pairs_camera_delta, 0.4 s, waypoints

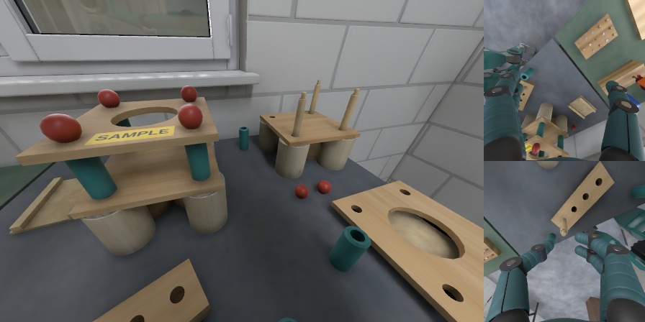R -206 81 41, 0 82 57, 99 7 -12, 32, tips 0 -25 145, 12 24 146, -12 24 146. L -461 54 -61, 0 82 57, -89 -26 37, 126, tips 0 75 146, 12 -74 147, -12 -74 147. Base. Head -43 34. Camera 304, 0 -82 -57

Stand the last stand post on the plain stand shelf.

R: position x=-1 y=+12 z=+7 rotation rx=-0.1 ry=-0.1 rz=+0.2 grip=+1 thumb thumb_x=+0 thumb_y=+0 thumb_z=+0 index index_x=+0 index_y=+1 index_z=+0 middle middle_x=+0 middle_y=+0 middle_z=+0 | L: position x=+0 y=+0 z=+0 thumb thumb_x=+0 thumb_y=+0 thumb_z=+0 index index_x=+0 index_y=+1 index_z=+0 middle middle_x=+0 middle_y=+0 middle_z=+0 | base forward=+0 left=+0 turn_left=+0.0 | head pan=+0.1 tilt=+0.0
